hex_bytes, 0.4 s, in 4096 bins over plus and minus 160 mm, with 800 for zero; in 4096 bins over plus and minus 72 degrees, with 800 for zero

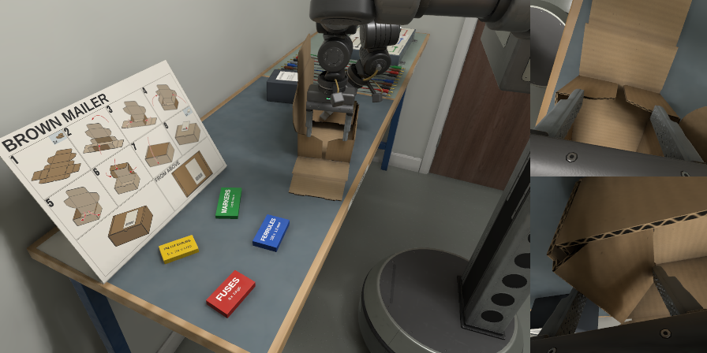R 186 510 1026, -50 83 25, -31 10 -95, 78. L 155 480 821, 0 100 -1, -97 0 24, 81. Base. Camera 566, -1 60 80, 100 1 0

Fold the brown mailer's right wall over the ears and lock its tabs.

83C7E88818087FA7F9D5E8008008008008008004127FF800801
